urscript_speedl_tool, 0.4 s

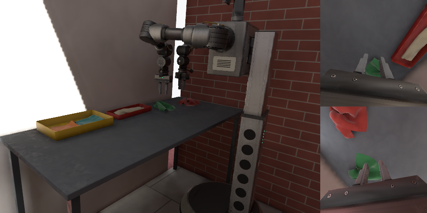R 178 286 1715, 0 100 0, 66 0 -75, 29. L 33 286 1502, 2 100 2, -90 1 44, 33. Base. Camera 448, 1 25 97, 100 -4 0

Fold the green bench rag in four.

speedl(in_tool([-0.011, -0.053, 0.067, 0.01, 0.01, -0.66]), a=5) # right
rq_move(188) # right
speedl(in_tool([-0.027, 0.030, 0.060, 0.02, -0.22, 0.21]), a=5) # left
rq_move(167) # left
set_base([0.000, 0.000, 0.000])
